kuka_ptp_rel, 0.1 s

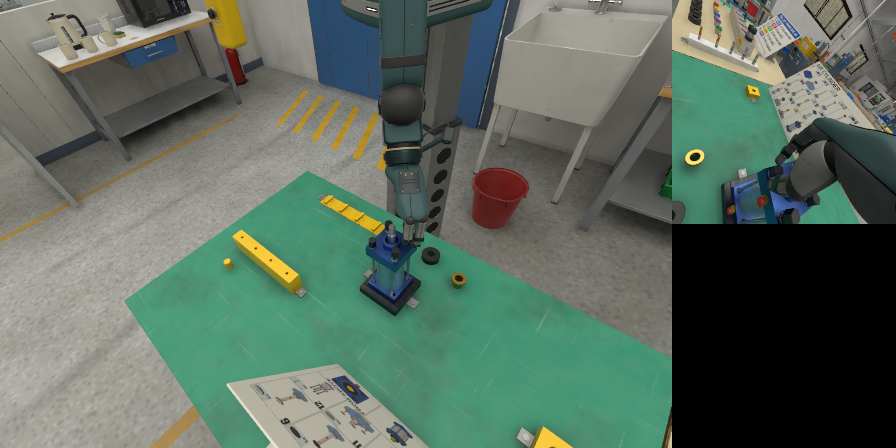R joints -61 63 101 -21 0, 319 505 181, 0 0 -100, 48 88 0, 9, tips 13 30 125, 19 63 126, 6 45 71. Torso joints 937. Base. Camera 581 817 645, -24 -65 -72, -89 45 -11

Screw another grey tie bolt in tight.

GRIP(0.7)
SET_thumb({thumb_x -0.7, thumb_y 2.4, thumb_z 0.1})
SET_index({index_x 1.2, index_y -1.8, index_z 0.1})
